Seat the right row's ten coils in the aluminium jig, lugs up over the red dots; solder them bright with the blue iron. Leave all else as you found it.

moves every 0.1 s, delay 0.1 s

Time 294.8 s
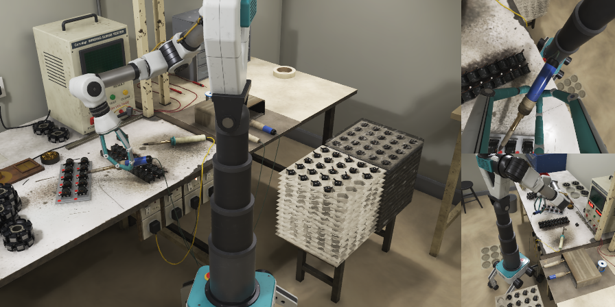C531 R411733628534594495485500401011t500475698i503505699m497505699e448662695

R457498493
R469498495
R484499497
hold
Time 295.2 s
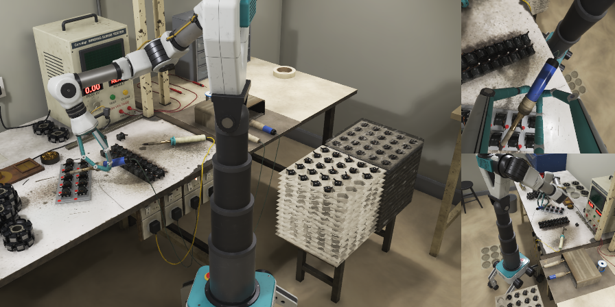C531 R395733626535594495485500401011t500475698i503505699m497505699e438658686

hold
hold
hold
R500499499
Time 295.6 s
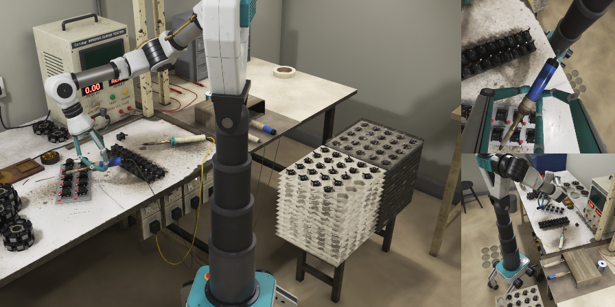C531 R393733625534594495486500401011t500475698i503505699m497505699e437658685

hold
hold
hold
hold
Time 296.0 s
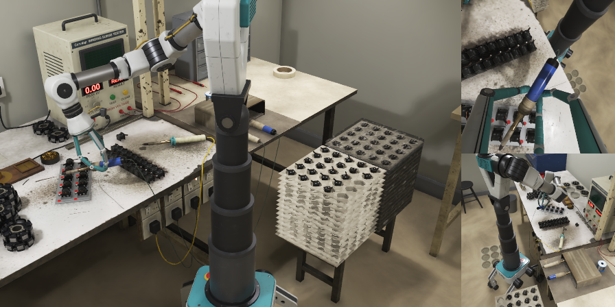C531 R393733625534594495486500401011t500475698i503505699m497505699e437658685

hold
R501505498
R501510498
R501513498
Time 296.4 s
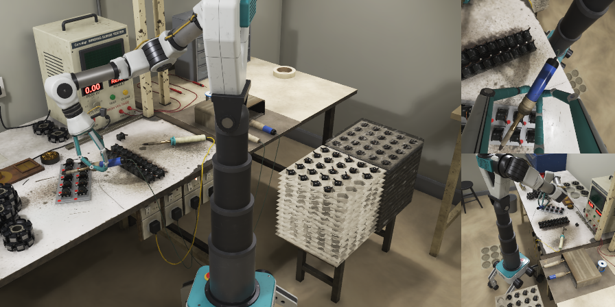C531 R393733625534594495485500401011t500475698i503505699m497505699e437658685

R500510499
R501506499
hold
hold
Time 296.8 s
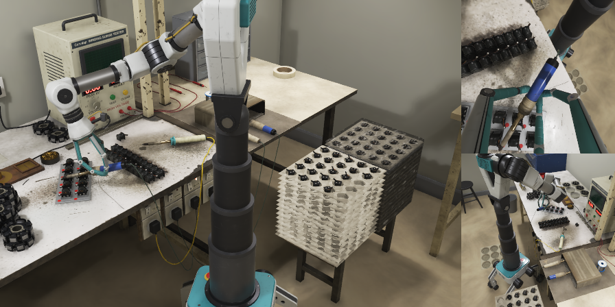C531 R393737625534594495485500401011t500475698i503505699m497505699e437659684

hold
hold
hold
hold
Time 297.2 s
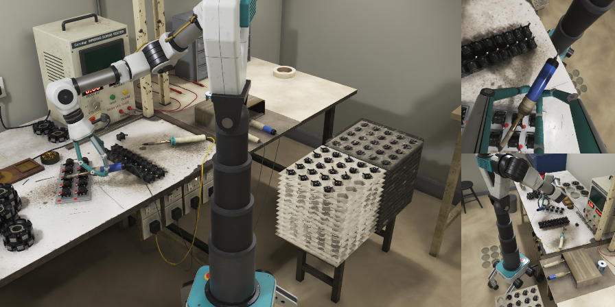C531 R393738625534594495485500401011t500475698i503505699m497505699e438659684

hold
hold
hold
hold
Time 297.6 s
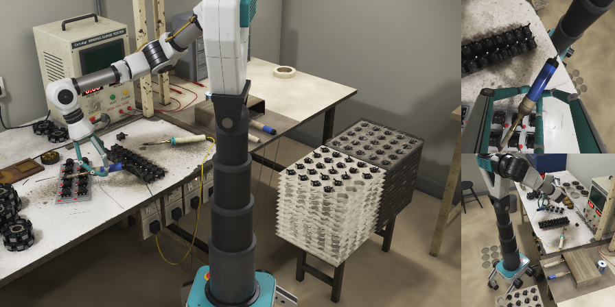C531 R393738625534594495485500401011t500475698i503505699m497505699e438659684

hold
hold
hold
hold
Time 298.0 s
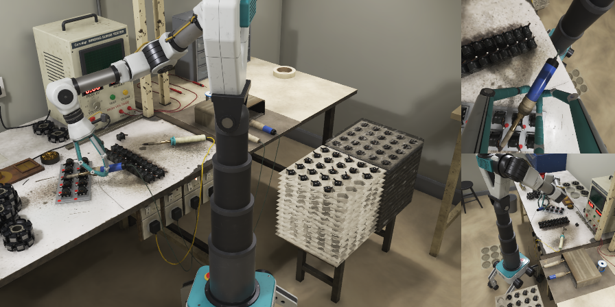C531 R393738625534594495485500401011t500475698i503505699m497505699e438659684

hold
hold
hold
hold
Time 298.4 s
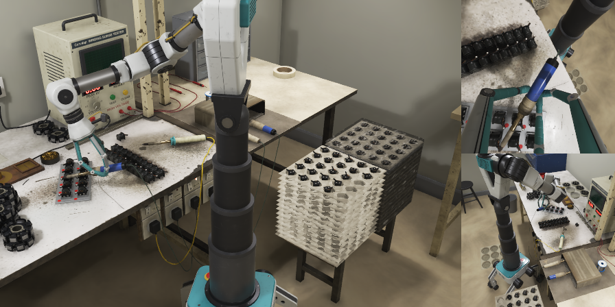C531 R393738625534594495485500401011t500475698i503505699m497505699e438659684

R501497499
R504490500
R511482500
R527483502
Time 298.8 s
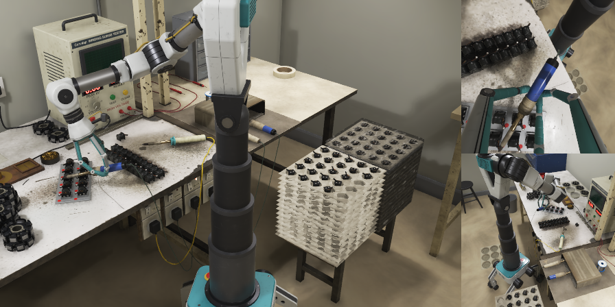C531 R393737625534594495486500401011t500475698i503505699m497505699e438659684

R545489505
R557496506
R561499507
R555507505
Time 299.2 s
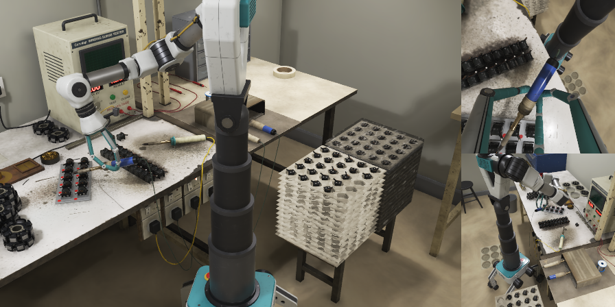C531 R405733627533594495486500401011t500475698i503505699m497505699e445661693

R546516504
R529524502
R515527500
R504523499
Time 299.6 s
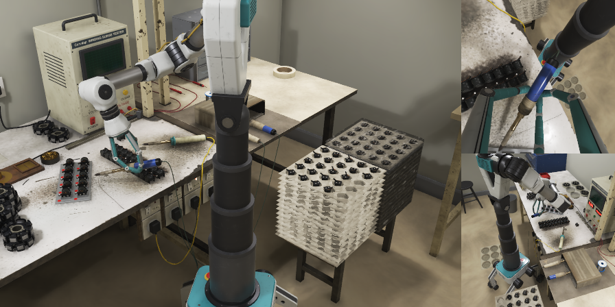C531 R422737628533594495486500401011t500475698i503505699m497505699e455664699

R500516499
R500508499
hold
hold
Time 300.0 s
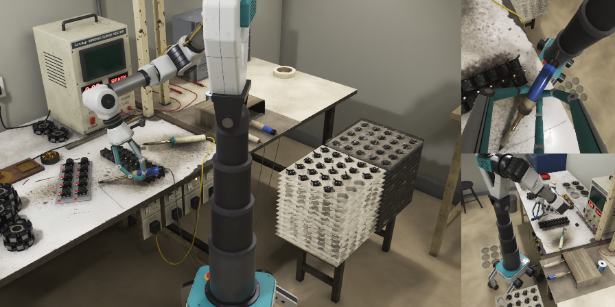C531 R422744629534594495486500401011t500475698i503505699m497505699e456666698

hold
hold
hold
hold
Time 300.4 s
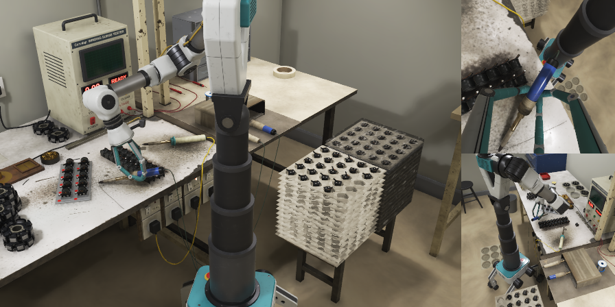C531 R422745629534594495486500401011t500475698i503505699m497505699e456666698

hold
hold
R501497499
R501487499
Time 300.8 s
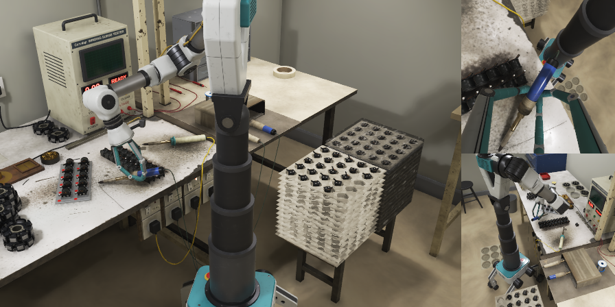C531 R422745629534594495486500401011t500475698i503505699m497505699e456666698

R498475500e499496505
R487467507
R474467514
R461477521
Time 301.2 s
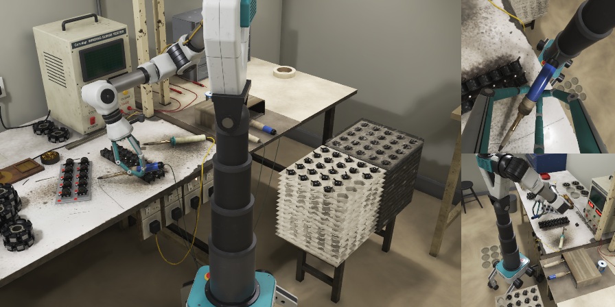C531 R422738629534594495485500401011t500475698i503505699m497505699e456665699

R455488524
R460496521
R470498516
R484498508
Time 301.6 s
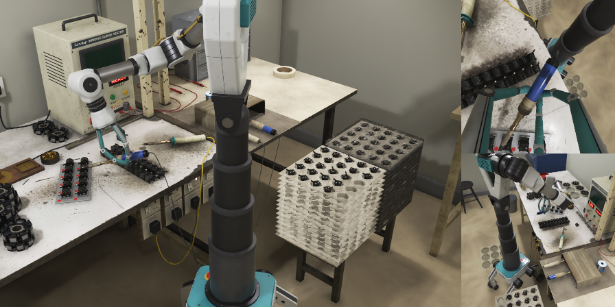C531 R408733637534594495485500401011t500475698i503505699m497505699e449660700

R493498503
hold
hold
hold
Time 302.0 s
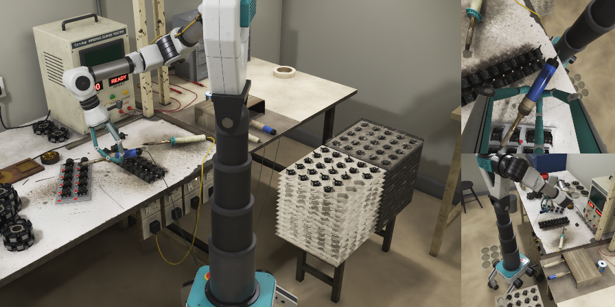C531 R403733639534594495485500401011t500475698i503505699m497505699e447658699

hold
hold
hold
hold
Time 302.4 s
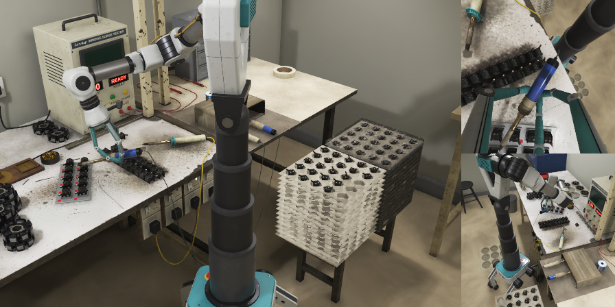C531 R403733639534594495486500401011t500475698i503505699m497505699e447658699

hold
hold
hold
hold
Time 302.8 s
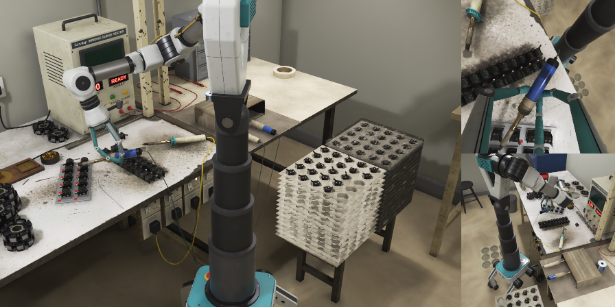C531 R403733639534594495486500401011t500475698i503505699m497505699e447658699

R501504500
R501510500
R501513500
R501511500
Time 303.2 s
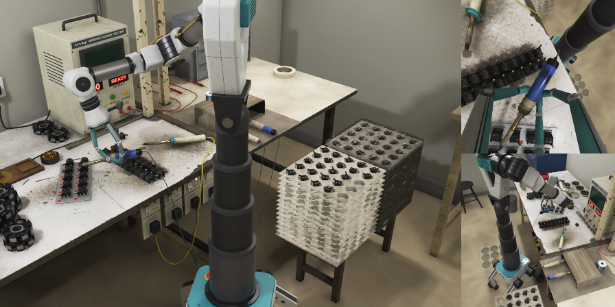C531 R403734640534594495486500401011t500475698i503505699m497505699e448659699

hold
R501502499
hold
hold
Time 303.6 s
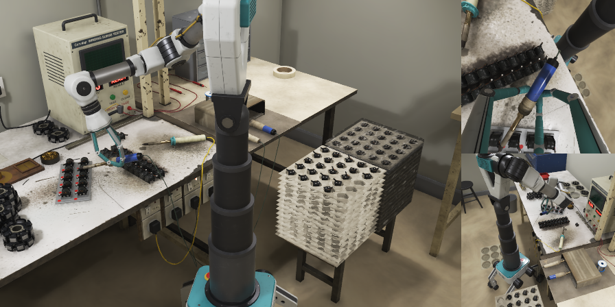C531 R403738640534594495485500401011t500475698i503505699m497505699e448659699

hold
hold
hold
hold
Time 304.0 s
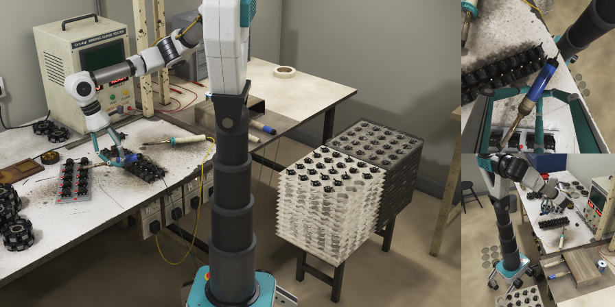C531 R403738640534594495485500401011t500475698i503505699m497505699e448660698

hold
hold
hold
hold
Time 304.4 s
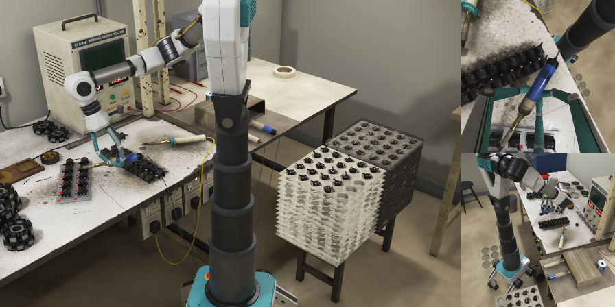C531 R403738640534594495486500401011t500475698i503505699m497505699e448660698

hold
hold
hold
hold
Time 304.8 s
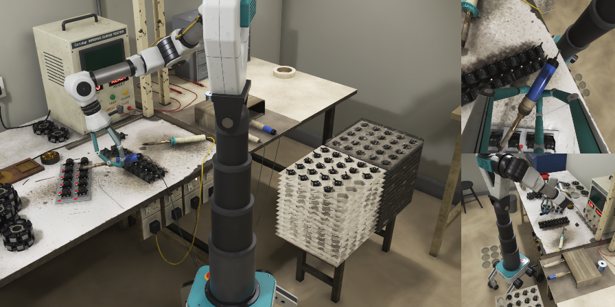C531 R403738640534594495485500401011t500475698i503505699m497505699e448660698

hold
hold
hold
R501497499
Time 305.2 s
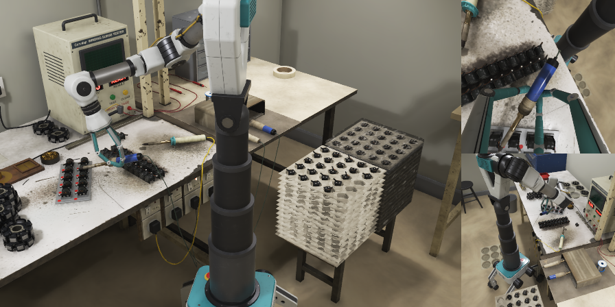C531 R403738640534594495485500401011t500475698i503505699m497505699e448660698

R505489497
R511481493
R526482484
R541491476
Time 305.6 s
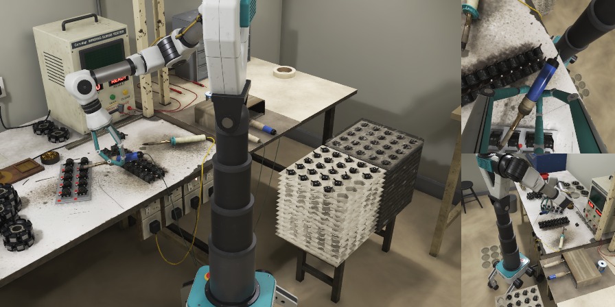C531 R405735639534594495485500401011t500475698i503505699m497505699e448659699

R549503472
R546513474
R531522482
R516528490
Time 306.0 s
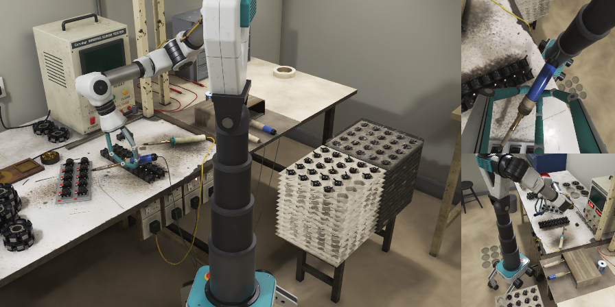C531 R419735631533594495486500401011t500475698i503505699m497505699e454663700

R505525497
R501518499
hold
R501503499
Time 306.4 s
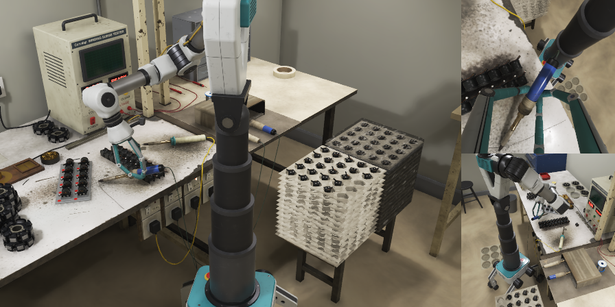C531 R422743629534594495486500401011t500475698i503505699m497505699e456666698

hold
hold
hold
hold
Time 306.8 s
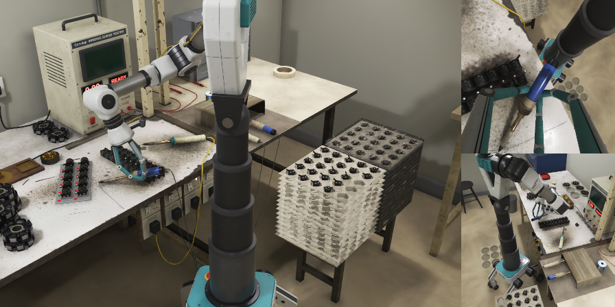C531 R423744629534594495486500401011t500475698i503505699m497505699e457666698

hold
hold
hold
R501497499
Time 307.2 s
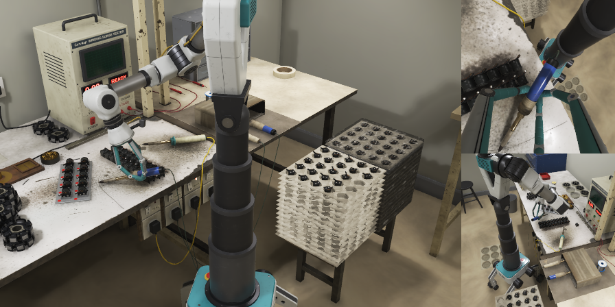C531 R423744629534594495486500401011t500475698i503505699m497505699e457666698

R500487499
R498475500
R486467503
R472467507
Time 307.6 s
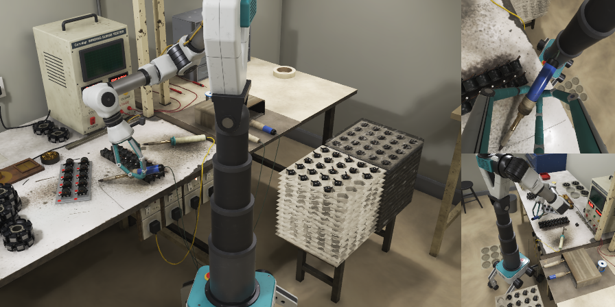C531 R422741629534594495486500401011t500475698i503505699m497505699e456665699

R455477510
R445488513
R441496514
R444498514
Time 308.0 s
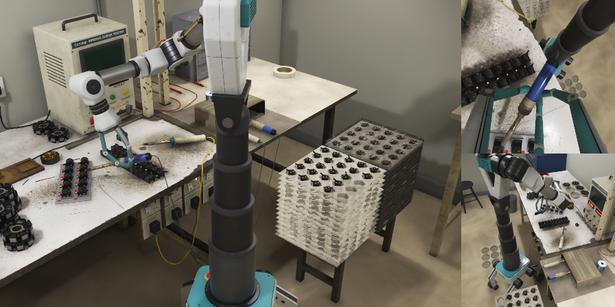C531 R410733632534594495485500401011t500475698i503505699m497505699e449661698

R455498510
R468498507
R482498504
hold
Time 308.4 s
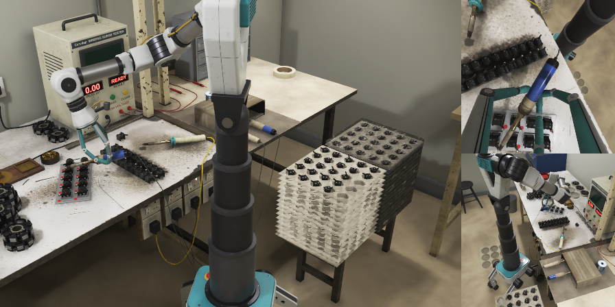C531 R393733637535594495485500401011t500475698i503505699m497505699e440656692

hold
hold
hold
hold
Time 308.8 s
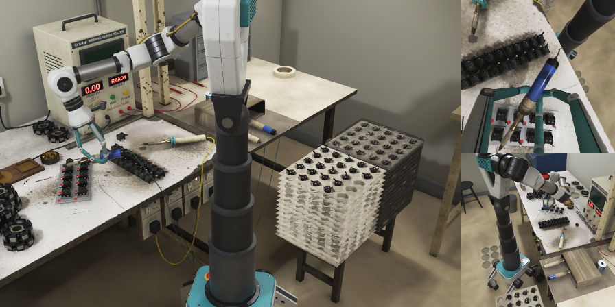C531 R391733637534594495485500401011t500475698i503505699m497505699e439655692

hold
hold
hold
hold
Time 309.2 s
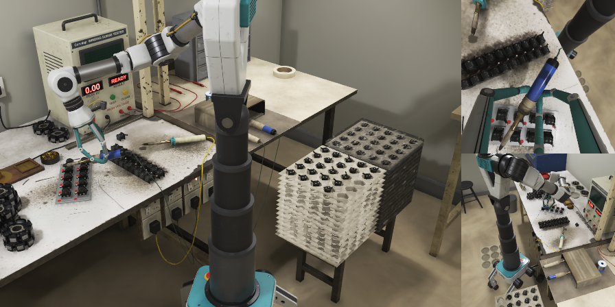C531 R391733637534594495485500401011t500475698i503505699m497505699e439655692

hold
R501500498
R501505498
R501511497
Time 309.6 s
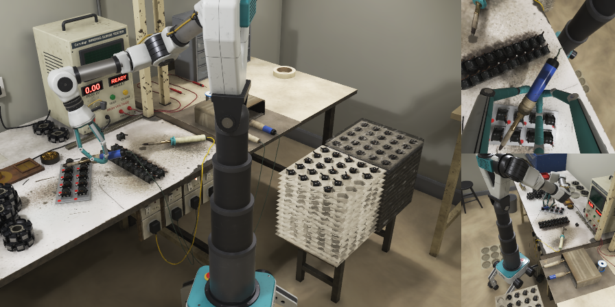C531 R391733637534594495485500401011t500475698i503505699m497505699e439655692

R501513498
R501511498
hold
hold
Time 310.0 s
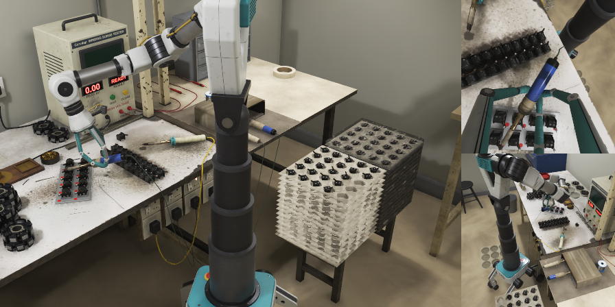C531 R391737637534594495486500401011t500475698i503505699m497505699e439656691

hold
hold
hold
hold
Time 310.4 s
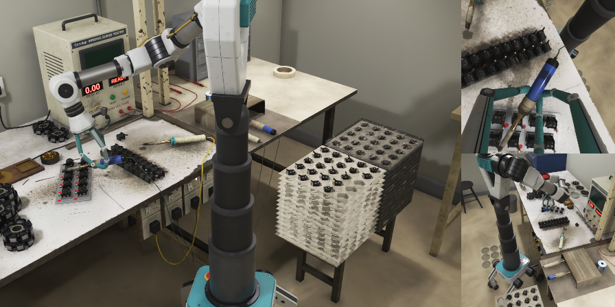C531 R391738637534594495486500401011t500475698i503505699m497505699e439657690

hold
hold
hold
hold
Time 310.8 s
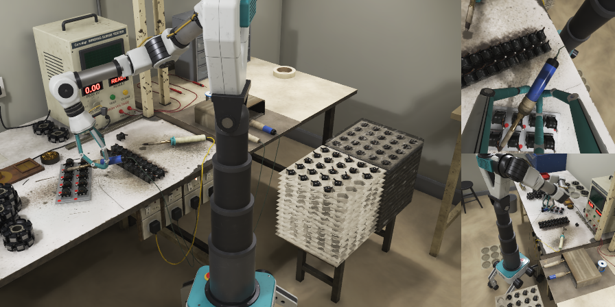C531 R391738637534594495486500401011t500475698i503505699m497505699e439657690

hold
hold
hold
hold
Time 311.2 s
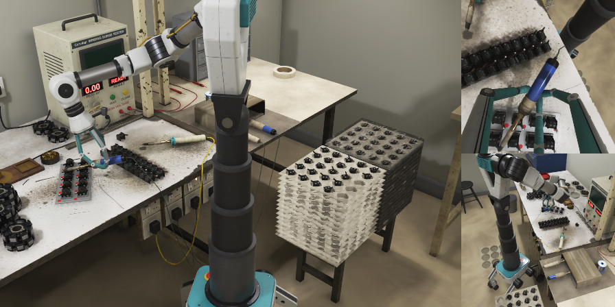C531 R391738637534594495486500401011t500475698i503505699m497505699e439657690

hold
hold
hold
hold
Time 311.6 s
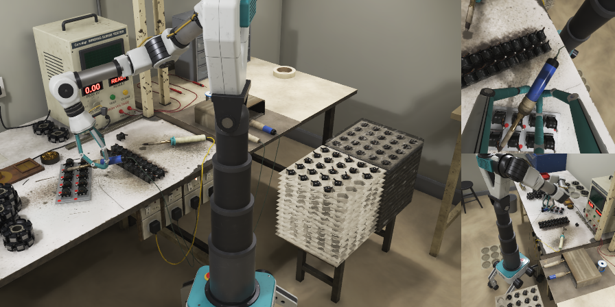C531 R391738637534594495485500401011t500475698i503505699m497505699e439657690

hold
R501497499
R505490498
R512482496
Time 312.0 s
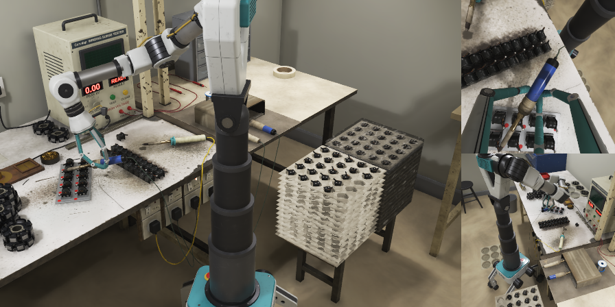C531 R391738637534594495486500401011t500475698i503505699m497505699e439657690

R529483492
R546489488
R560496484e531517518
R563499483
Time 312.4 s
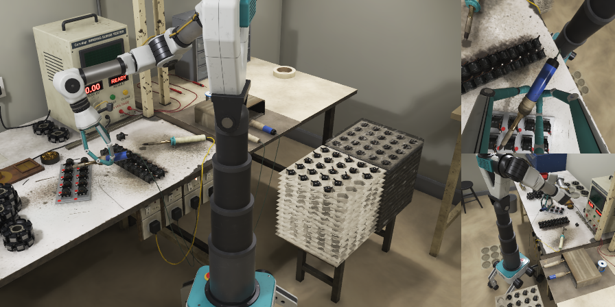C531 R398733635534594495486500401011t500475698i503505699m497505699e443658695

R559506484
R550513486
R533522490
R517527494
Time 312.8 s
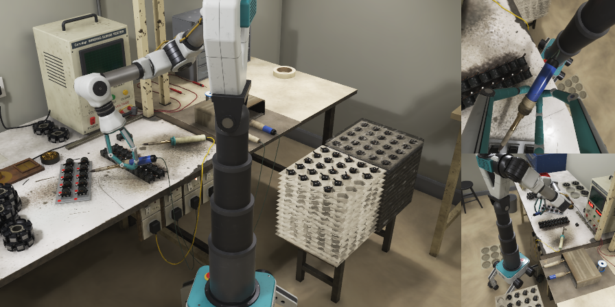C531 R418735630533594495486500401011t500475698i503505699m497505699e453663699

R506525498
R501518499
R500509499
hold
